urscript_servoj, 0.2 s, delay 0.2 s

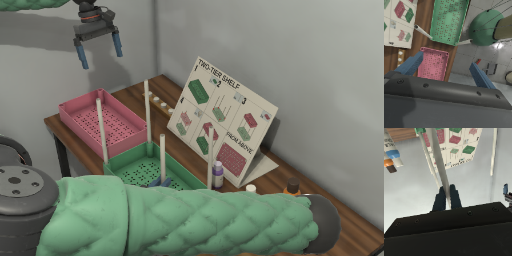R joints 71 21 -130 124 -41 -98 -65, 557 66 936, 94 35 -1, -35 94 1, 12. L joints 54 80 -54 117 99 -83 -55, 619 457 1127, 0 -30 -95, -100 0 0, 110. Torso joints 811. Base. Camera -27 -769 1879, 51 62 -60, 78 -63 0
servoj([1.2361, 0.3674, -2.2644, 2.1577, -0.7089, -1.7133, -1.1304]) # right
rq_move(228) # right
servoj([0.9441, 1.4042, -0.9408, 2.0497, 1.7311, -1.4438, -0.9660]) # left
rq_move(0) # left
set_torso([0.811])
set_base([0.000, 0.000, 0.0000])

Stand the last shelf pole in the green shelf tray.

servoj([1.2060, 0.3783, -2.2531, 2.1402, -0.7476, -1.6879, -1.1543]) # right
rq_move(255) # right
servoj([0.9430, 1.4044, -0.9414, 2.0489, 1.7307, -1.4426, -0.9672]) # left
set_base([0.000, 0.000, -0.0003])
